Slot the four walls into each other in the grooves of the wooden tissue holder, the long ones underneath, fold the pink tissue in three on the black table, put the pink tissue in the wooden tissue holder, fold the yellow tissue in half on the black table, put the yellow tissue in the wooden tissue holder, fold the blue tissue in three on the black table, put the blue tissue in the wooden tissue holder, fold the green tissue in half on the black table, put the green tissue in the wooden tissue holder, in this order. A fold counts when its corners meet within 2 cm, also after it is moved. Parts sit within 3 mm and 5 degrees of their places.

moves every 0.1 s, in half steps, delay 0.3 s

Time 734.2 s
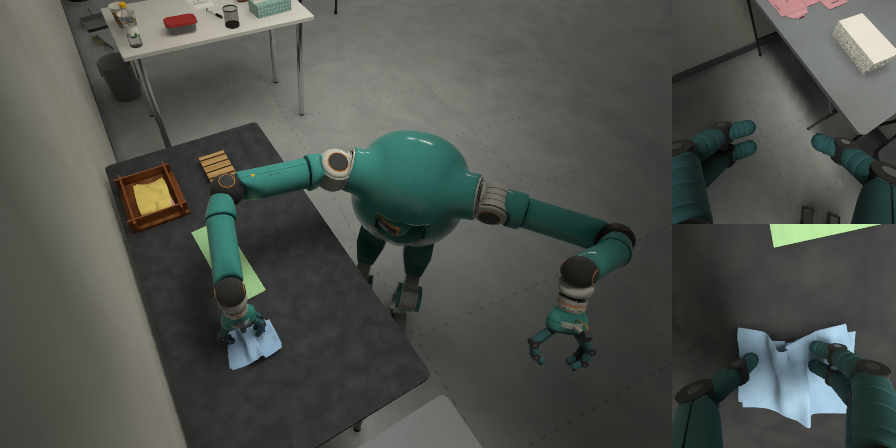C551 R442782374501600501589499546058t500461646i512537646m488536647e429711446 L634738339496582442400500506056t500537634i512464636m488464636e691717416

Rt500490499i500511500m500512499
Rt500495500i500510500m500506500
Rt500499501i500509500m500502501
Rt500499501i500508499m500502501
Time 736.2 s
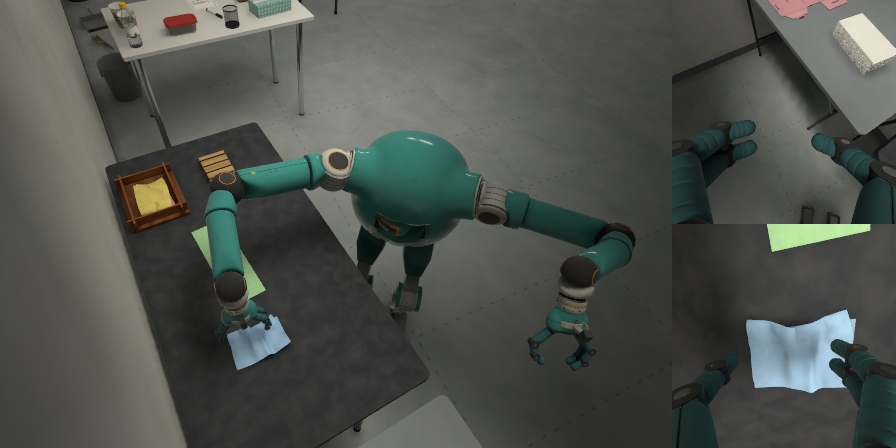C551 R445771371501600500589499546100t500441646i512559647m488559647e430708444 L634738339496582442400500506056t500537634i512464636m488464636e691717416

hold
hold
hold
hold
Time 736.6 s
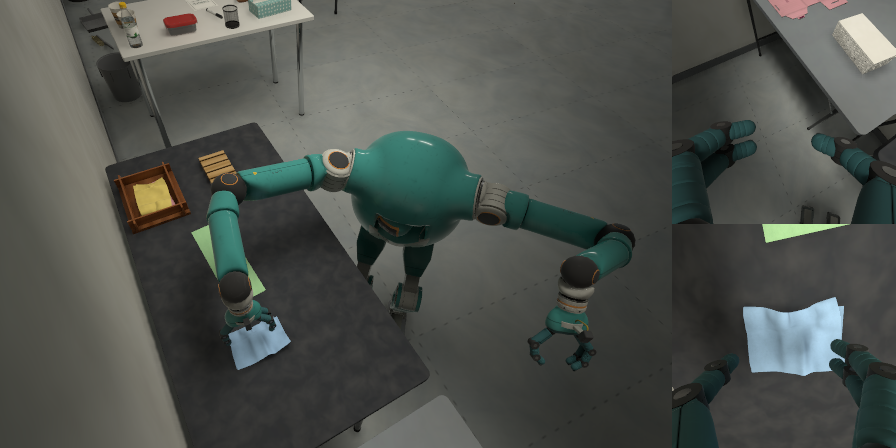C551 R447769369501600501589499546100t500441646i512559647m488559647e431707442 L634737339496582442400500506056t500537634i512464636m488464636e691718416

hold
R514512489
R529522481
R536530477
R530532479
R519536485
R507536493
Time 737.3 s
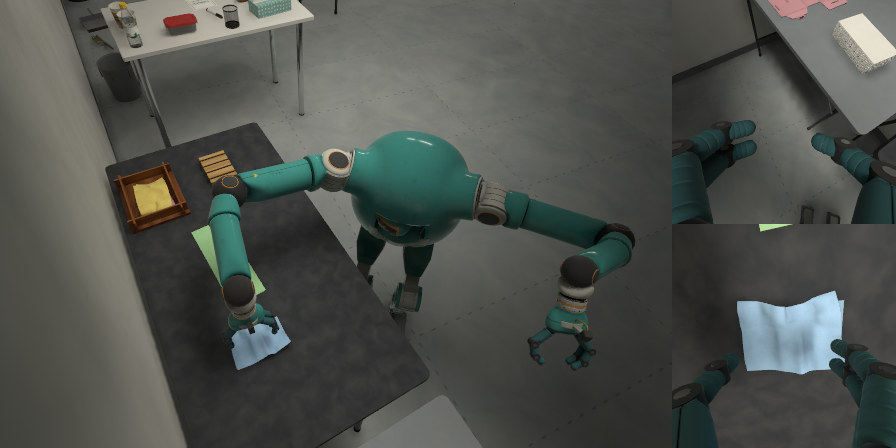C551 R451772367501600501589499546100t500441646i512559647m488559647e433709438 L634738339496582442400500506056t500537634i512464636m488464636e691718416

R501534499499500499500
R500530500
R500520500
hold
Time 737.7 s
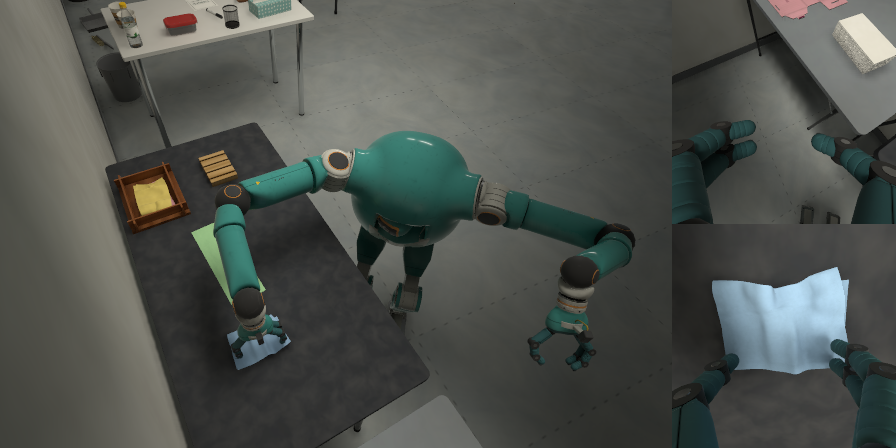C551 R455779364501600501589499546100t500441646i512559647m488559647e434712436 L634738339496582442400500506056t500537634i512464636m488464636e691718416

hold
R500500500
R500484500
R500468503t500504500i500496500m500496500
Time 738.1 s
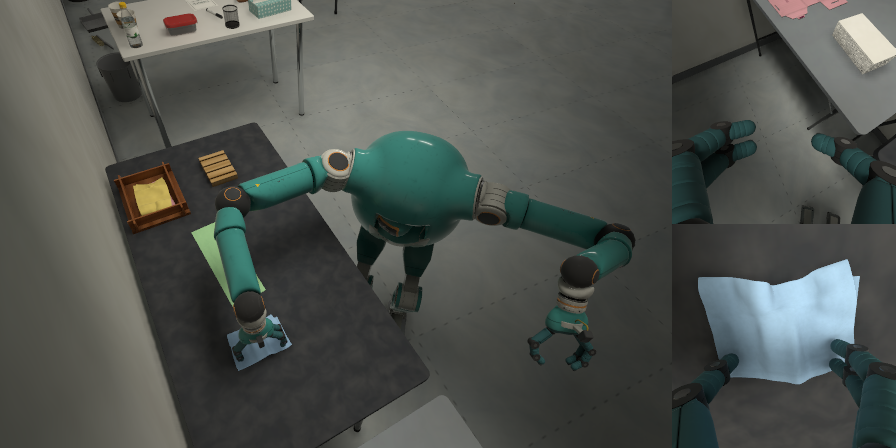C551 R455782364501600500589499546101t500441645i512559647m488559647e434713436 L634737339496582442400500506056t500537634i512464636m488464636e691718416

R493458507t500512500i500488500m500488500
R486458514i500488500
R476466521t500508500i500489500m500488500
R470476526t500504500i500495500m500495500
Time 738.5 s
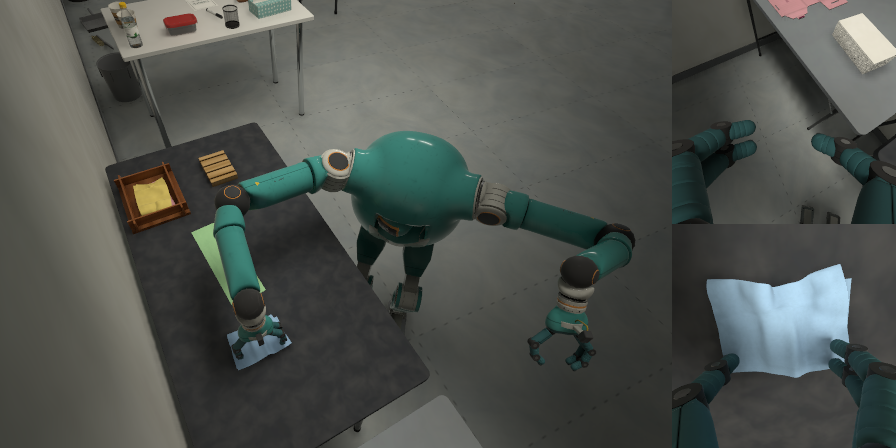C551 R454777365501600500589499546092t500445646i512554647m488555647e434711437 L634738339496582442400500506056t500537634i512464636m488464636e691718416

R470484526t500504500i500496500m500496500
R474488522t500496500i500497500m500497500
R484492512t500503500i500492499m500492499
Ri500499500m500499500
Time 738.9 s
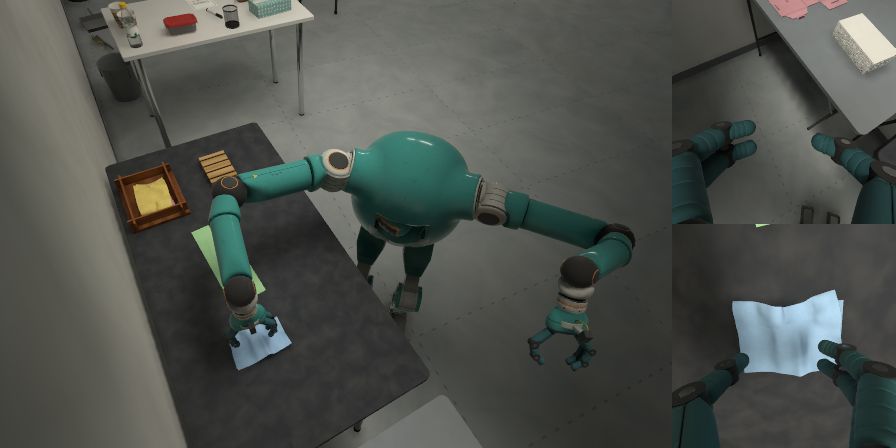C551 R449771369501600500589499546074t500453646i512545647m488545647e431708443 L634737339496582442400500506056t500537634i512464636m488464636e691718416

Rt500506500i500497500m500497500
Rt500502500i500503501m500503501
Rm500502500
Rt500499500
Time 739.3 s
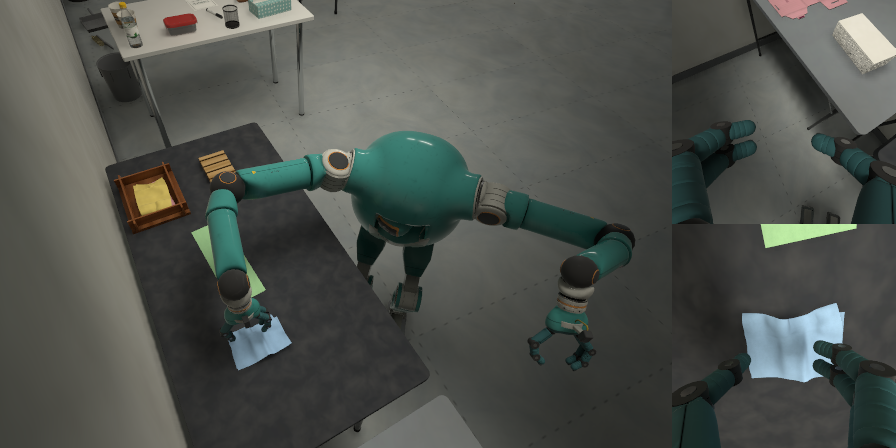C551 R447770371502600500589499546068t500456646i512541646m488541647e430708445 L634738339496582442400500506056t500537634i512464636m488464636e691718416

Ri500501500
Rm500501500
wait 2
R496512507
R491524514500498503500
R491532517
R493534513e496500510
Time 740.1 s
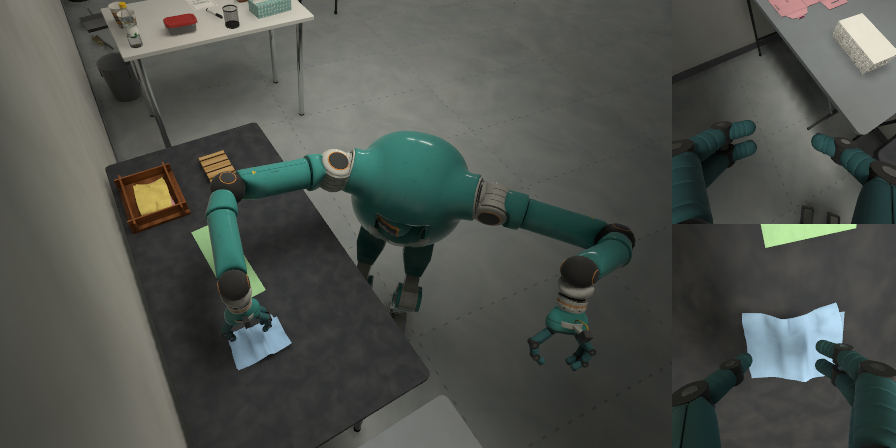C551 R447770371502600500589499546069t500456646i512543647m488543647e430708445 L634738339496582442400500506056t500537634i512464636m488464636e691718416

R496534507e499502501
R499530501
R500528500
R503522500
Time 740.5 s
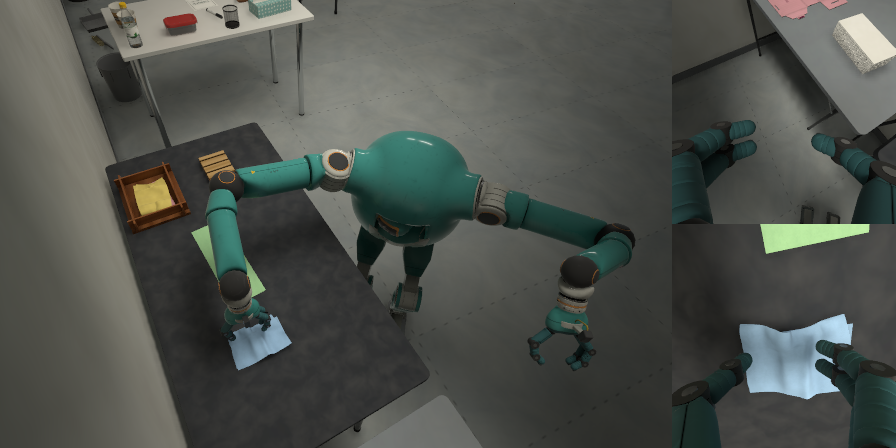C551 R445777374500600500588500547069t500456646i512543647m488543647e429709447 L634737339496582442400500506056t500537634i512464636m488464636e691717416

R516514502
R530506505
R549506508i500502500
R565506510
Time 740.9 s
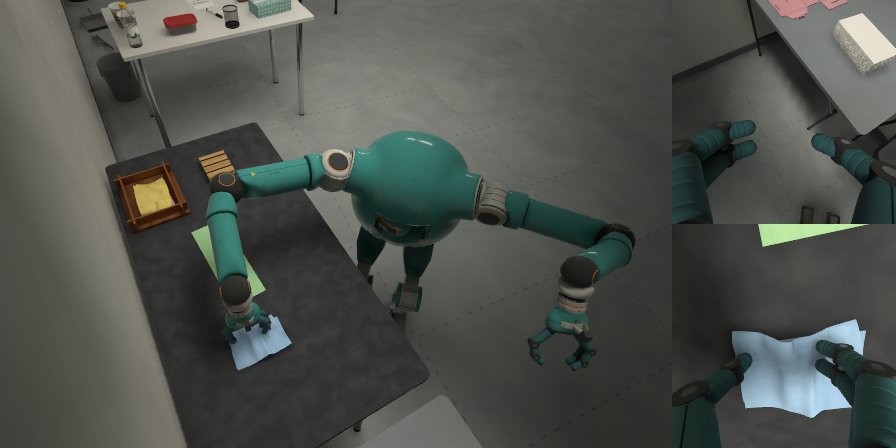C551 R445782374500600500588500547069t500456646i512542647m488543647e429710447 L634737339496582442400500506056t500537634i512464636m488464636e691717416

R575506511
R578506514500498500500i500504501
R578506514m500501500
R579506513i500504501
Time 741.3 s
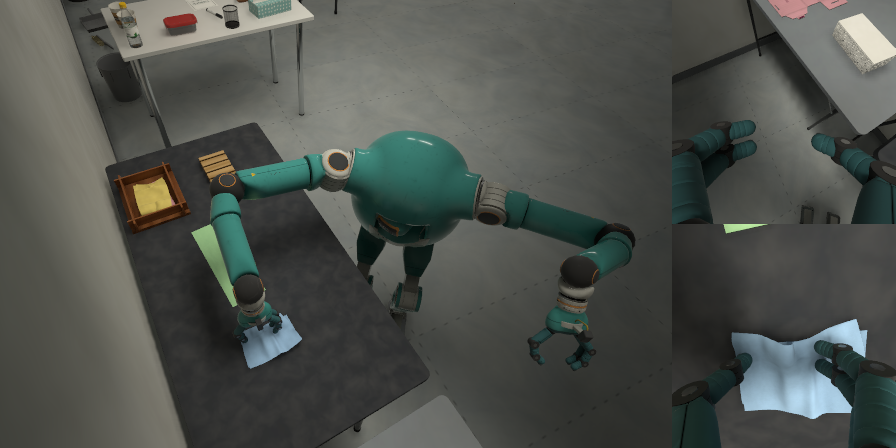C551 R456782376501600500588500547069t500456646i512541646m488542647e429710445 L634737339496582442400500506056t500537634i512464636m488464636e691717416

R579506513501500501500i500504501
R579506513m500501500e518500466
R578508514i500505501e519496465
R578508514m500502500
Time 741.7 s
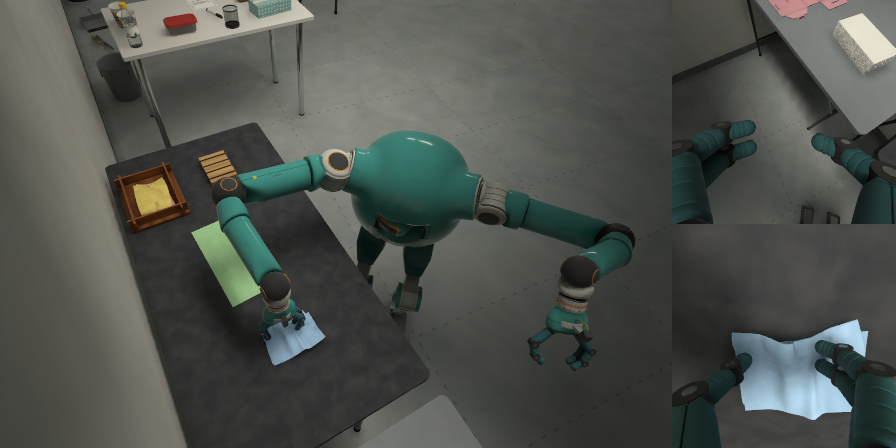C551 R472782379501600500588499548069t500456646i512542646m488542647e432711440 L634737339496582442400500506056t500537634i512464636m488464636e691717416

R578508514500498500500
R579508513
R579508513m500501500
R578508514501500501500i500505500
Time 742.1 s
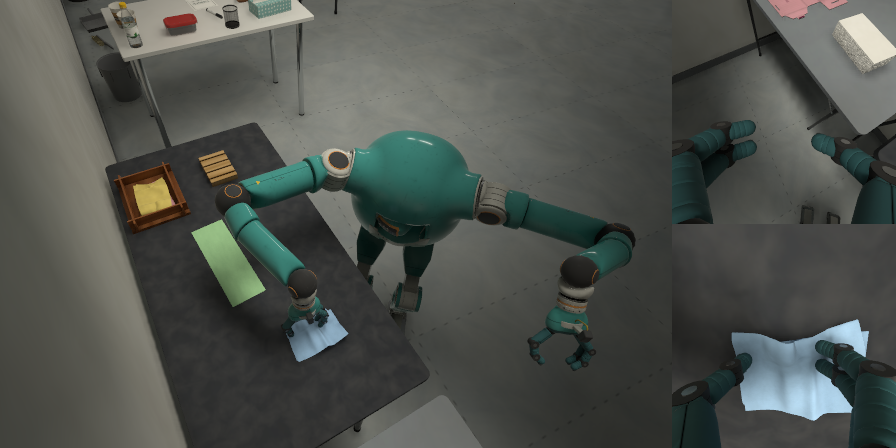C551 R488782381501600500588499548070t500456646i512542647m488543646e436711433 L634738339496582442400500506056t500537634i512464636m488464636e691717416

R578508514
R579508516i500505500
R579508516t500501500
R578508514500498500500i500504501e549504456
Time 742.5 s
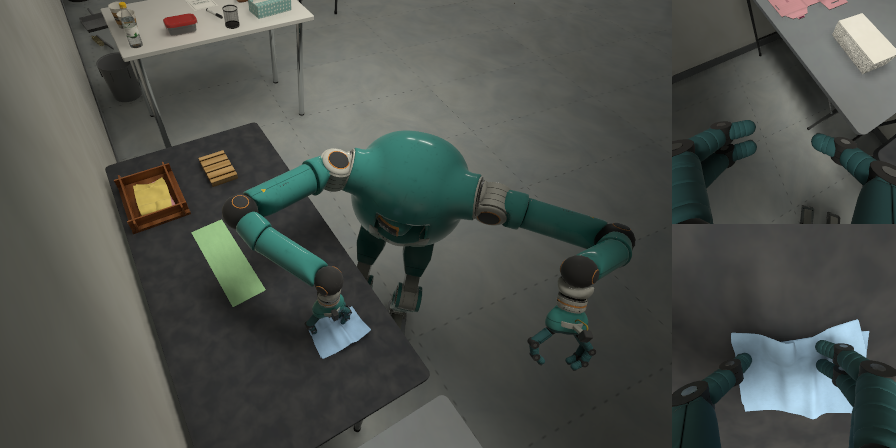C551 R504782384501600500587499548071t500455646i512543646m488544646e443712424 L634737339496582442400500506056t500537634i512464636m488464636e691717416

R576510513t500502500i500503501m500500501e555504456
R572510511e553502460
R558510511e544506468
R542506509i500503501
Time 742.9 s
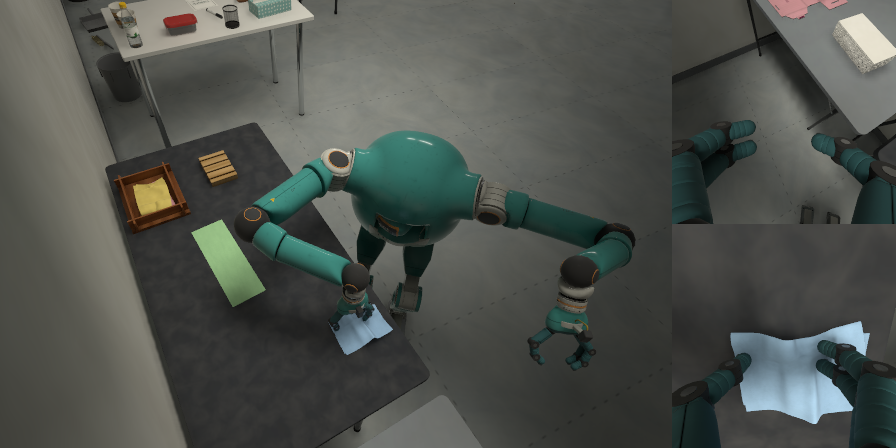C551 R521782386501600500587499549072t500455645i512544646m488544646e453712415 L634738339496582442400500506056t500537634i512464636m488464636e691717416

R524490505m500501500
R508470500t500505500i500497500m500496500
R500450497497500503500t500505500i500492500
R494438491497500506500t500505500i500490500m500495500
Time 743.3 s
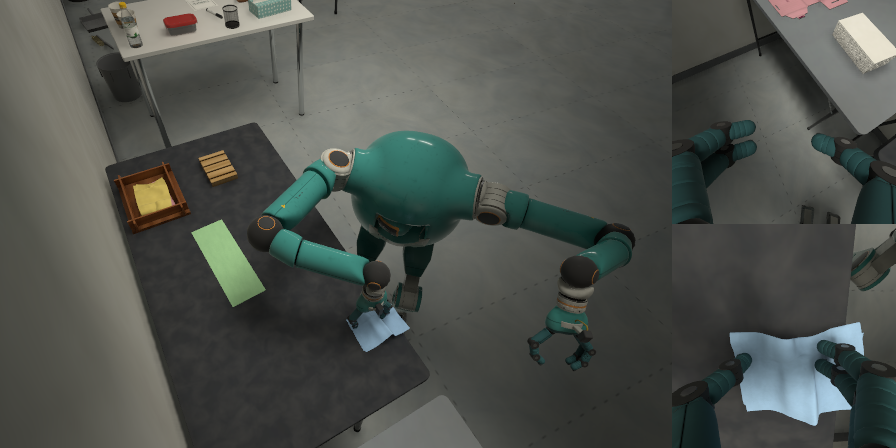C551 R531781388501600500587499549071t500456645i512545647m488543647e460712410 L634738339496582442400500506056t500537634i512464636m488464636e691718416

R485432473493500515500t500504500i500495500m500496500
R477434456488500522500t500505499i500497499m500496499
R478446457488500522500t500517497i500489498m500487498
R482462467490500518500t500500501i500499500m500499500
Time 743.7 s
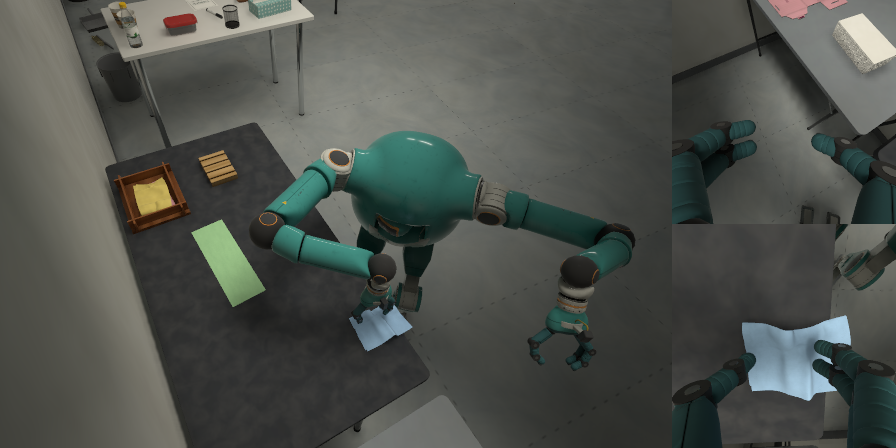C551 R531771387498600498587503549060t500461646i512538647m488539647e462705410 L634737339496582442400500506056t500537634i512464636m488464636e691718416

R490480481t500496501
hold
R500500500499500501500i500502500
hold
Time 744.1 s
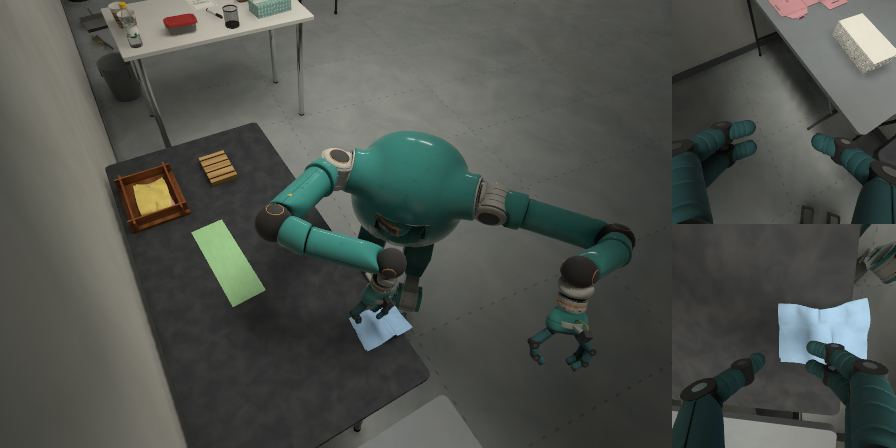C551 R526760378483598490585519549046t500469645i512533646m488532646e466699409 L634737339496582442400500506056t500537634i512464636m488464636e691718416

hold
B499500500
B492501500
B478503500
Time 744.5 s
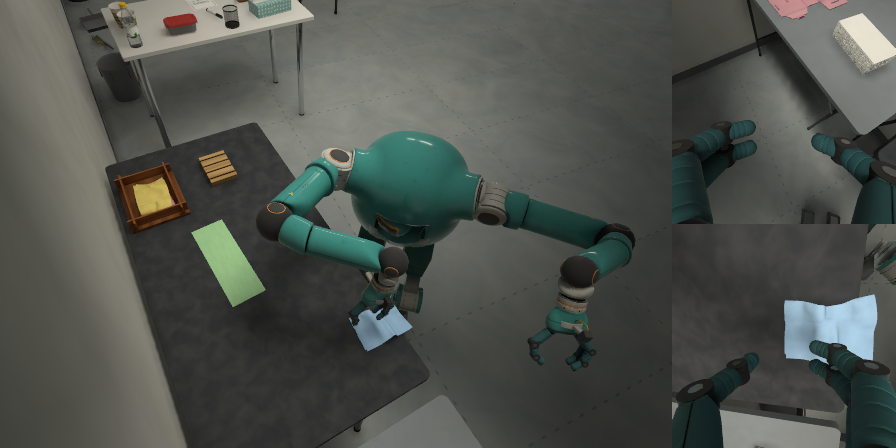C551 R526760378482598490585520548055t500464646i512536647m488535647e466698409 L634737339496582442400500506056t500537634i512464636m488464636e691718416

B462505500
B450506500
B443506499
B443506499
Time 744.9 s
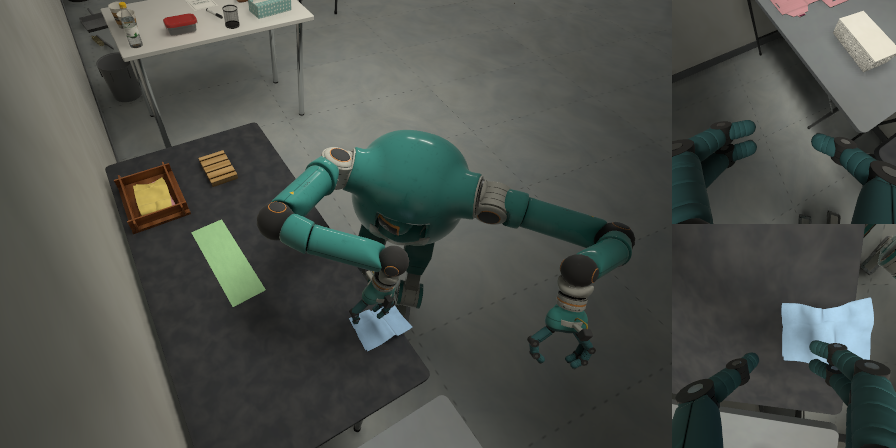C551 R528761383483598490585520548055t500463646i512536647m488535647e469698417 L636738344496582443400500506056t500537634i512464636m488464636e694717424

B447506499
B457505500
B470504500
B487502500
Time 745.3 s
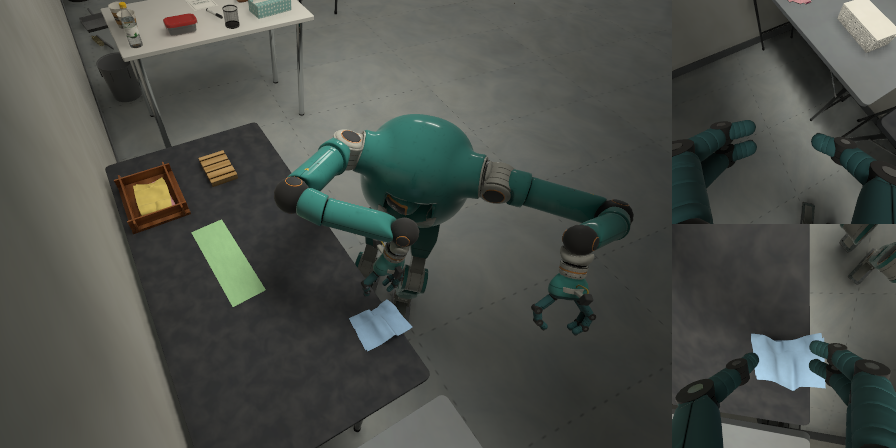C551 R537760406482598490585520548055t500463646i512536647m488535647e478698440 L645737367496582442400500507056t500537634i512464636m488464636e703718446

hold
hold
hold
hold
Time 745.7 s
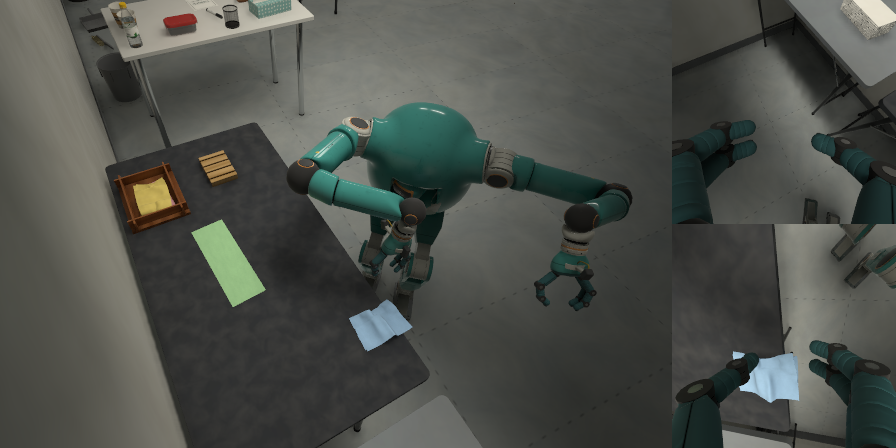C551 R542760416482598489585521548055t500463646i512536647m488536647e481698447 L650737377496581442400500507056t500537634i512464636m488464636e706718453

hold
hold
R506506492497500506500
R516512485493500513500
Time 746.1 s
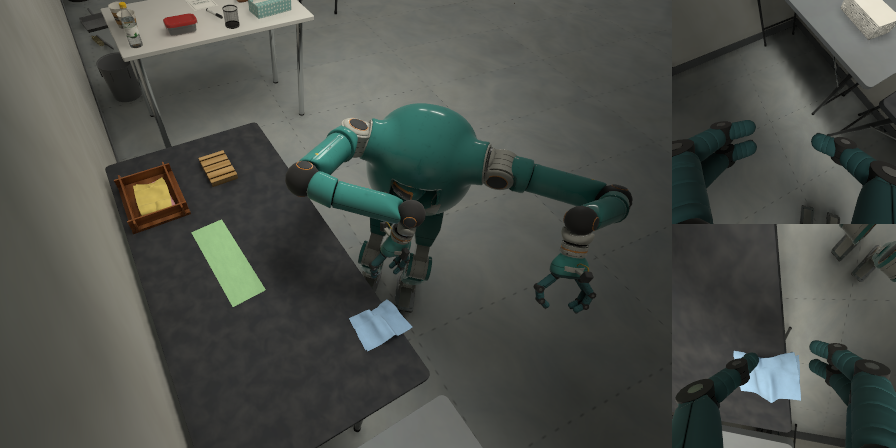C551 R541760415482598490585520548055t500463646i512536647m488536647e481698447 L649737376496582442400500507056t500537634i512464636m488464636e706718453

R527520474488500522500
R535528461484500529500
R546536450480500536500
R550540446477502542500
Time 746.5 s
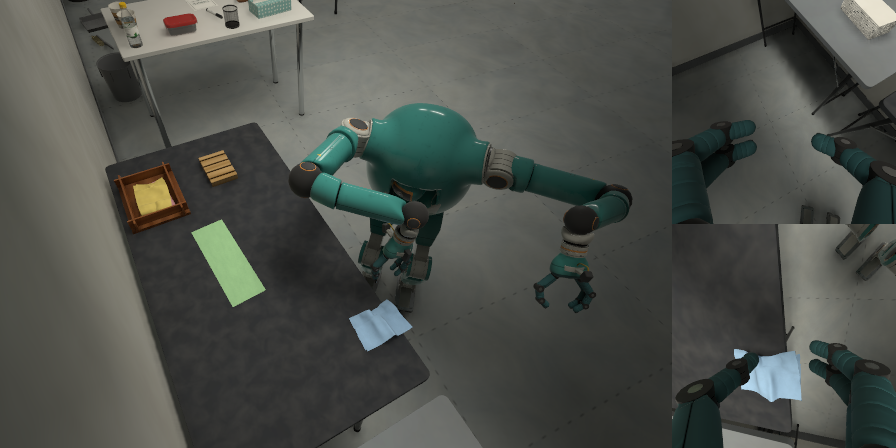C551 R543762413476596486584527547055t500463646i512536647m488536647e488698443 L649737376496582442400500507056t500537634i512464636m488464636e706717453

R547538448477500539500e630502482
R540532455480500534500e617500495
R529522467484500524500e583508500
R519516479490500515500
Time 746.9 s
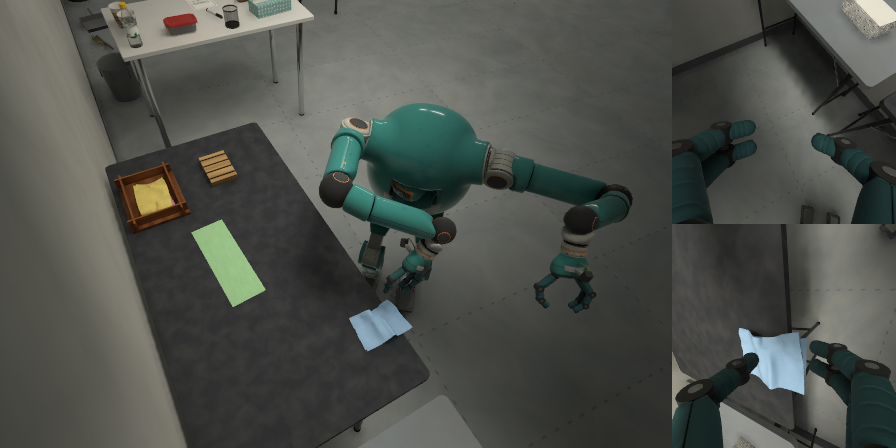C551 R552769402451583473572556541055t500463646i512536647m488536647e514700437 L649738376496582442400500507056t500537634i512464636m488464636e706717453

R509508489496500507500
hold
hold
hold
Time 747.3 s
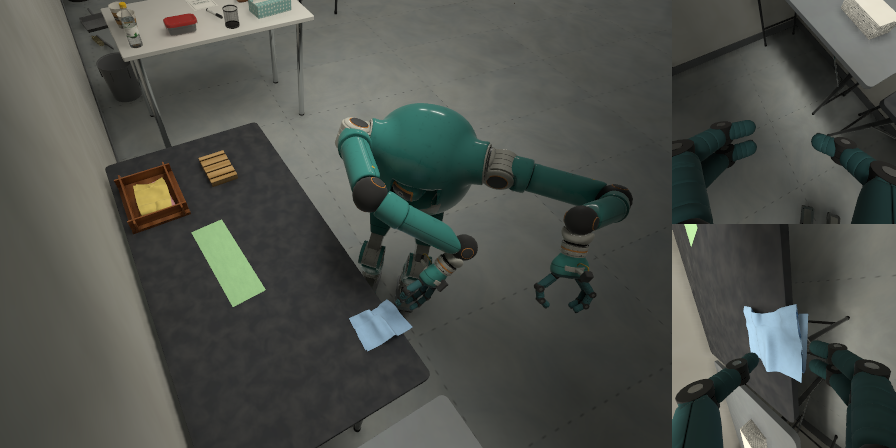C551 R557773396439571466562570535055t500463646i512536647m488536647e527702437 L649737376496582442400500507056t500537634i512464636m488464636e706717453

hold
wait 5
R499520496496500507500t500503500i500498500m500498500
R497542491493500515500t500506499i500495499m500495499
R496558487490500521500t500502500i500498500m500498500
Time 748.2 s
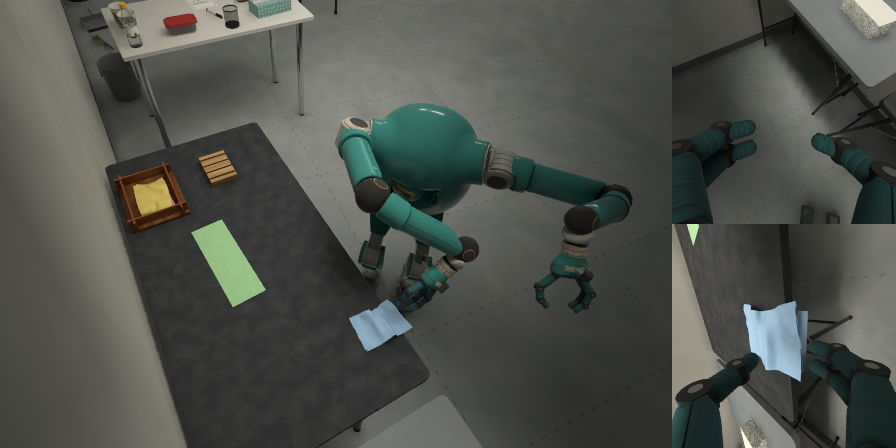C551 R558773396439571466562570535055t500463646i512536647m488536647e527702437 L649738376496582442400500507056t500537634i512464636m488464636e706718453

R492558483488500520500t500499500m500501500
R479542481491500514500i500502500m500502500
R468522478496498507500i500501500
R464508477
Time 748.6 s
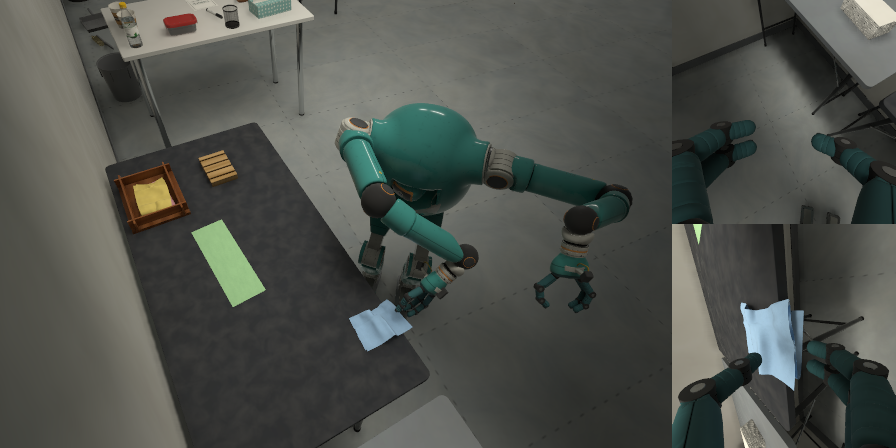C551 R557782393431562462553579531049t500467645i512533646m488533646e535711437 L649738376496582442400500507056t500537634i512464636m488464636e706718453

R466502480t500502500i500498500m500497500
R479494490t500504500i500497500
R494488497500500497500t500503500
R504484501501500496500t500502500
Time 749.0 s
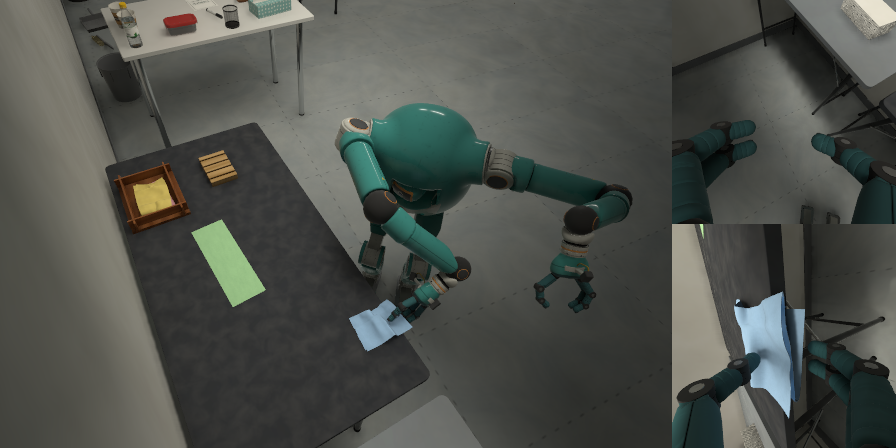C551 R550787389429557459549582529052t500465645i512534646m488534646e532713436 L649737376496582442400500507056t500537634i512464636m488464636e706718453

R506484503t500506499i500495499m500495499
R507486504503500497500t500505500i500495500m500495500
R507486504t500505500
R506486503501500496500t500504501i500496501m500496501
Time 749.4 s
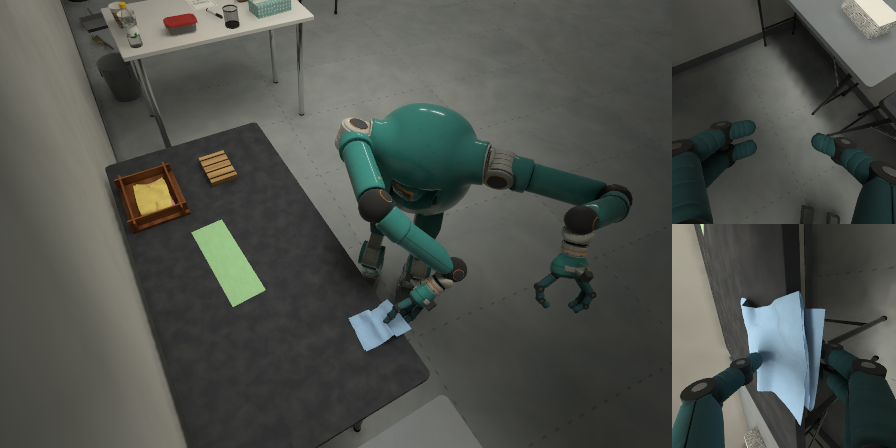C551 R549784388430559460551581529046t500468645i512532646m488532646e530711436 L649738376496582442400500507056t500537634i512464636m488464636e706718453

R506486503t500504500i500496500m500496500
R503484503501500496500t500504500i500495500m500495500
R503486503503500497500t500505500i500495500m500495500
R501490501503500497500i500495500m500495500
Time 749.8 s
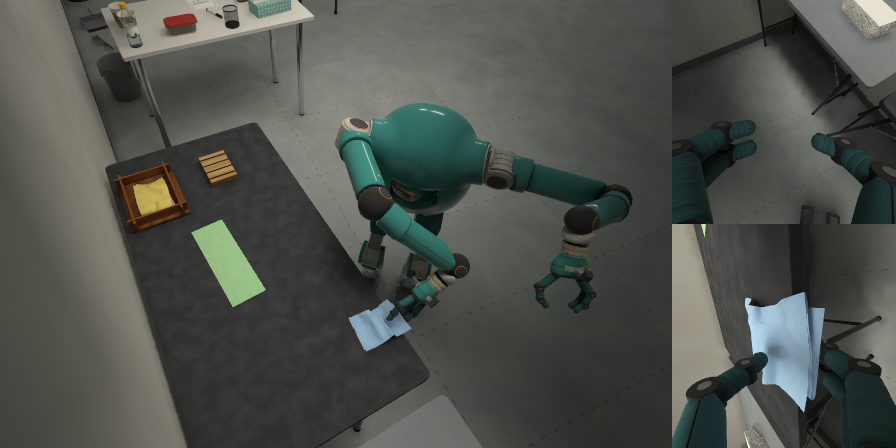C551 R550781389431561460553579530034t500475646i512526647m488526647e529708436 L649738376496582442400500507056t500537634i512464636m488464636e706718453

R500494500t500505500i500495500m500495500
R497498497501500496500t500504500i500495500m500495500
Rt500505500i500495500m500495500
R499504499501500496500t500504500i500495500m500495500
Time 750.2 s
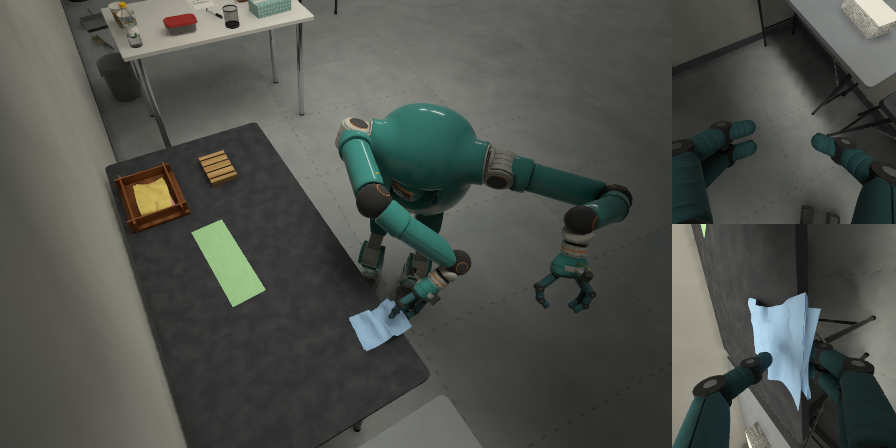C551 R551779389432563461554578532024t500480646i512521647m488521647e528707436 L649738376496582442400500507056t500537634i512464636m488464636e706718453

R500504500t500505500i500495500m500495500
R500502500503500497500t500504500i500495500m500495500
R501502501t500502499i500499499m500499499
R501502501501502499500t500506498i500495499m500496499
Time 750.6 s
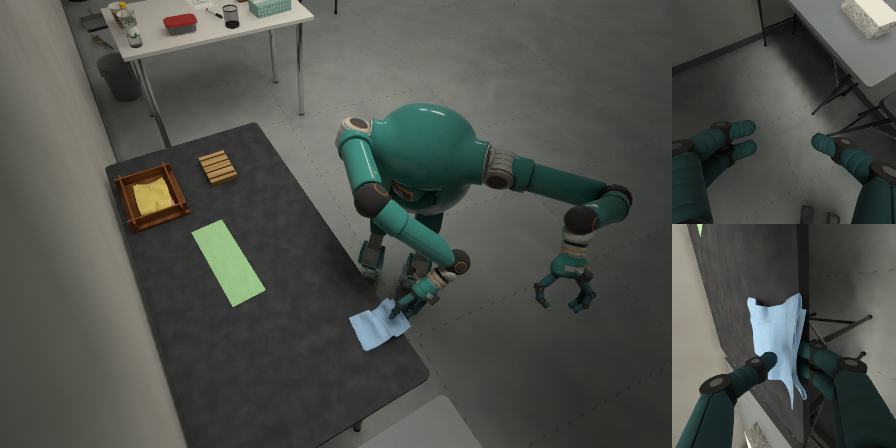C551 R550779389434565462557576532013t500485646i512515647m488515647e526707436 L649738376496582442400500507056t500537634i512464636m488464636e706718453

Rt500505500i500495500m500495500
Rt500503501i500496501m500497501
Rt500503501i500496500m500496500
Rt500504500i500495500m500495500
